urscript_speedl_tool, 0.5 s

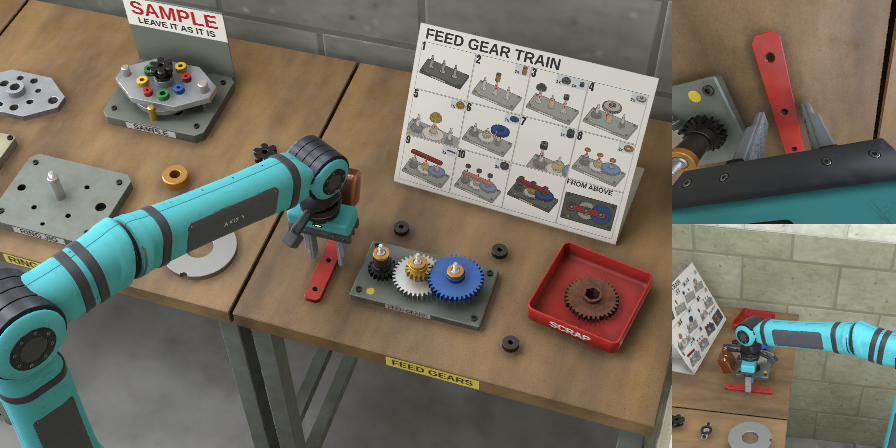R -138 1537 1212, 0 100 0, -94 0 35, 44. Camera 1565, -6 77 64, 100 8 0

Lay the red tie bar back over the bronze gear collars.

speedl(in_tool([0.000, -0.001, 0.016, 0.00, 0.00, 0.00]), a=5)
rq_move(153)
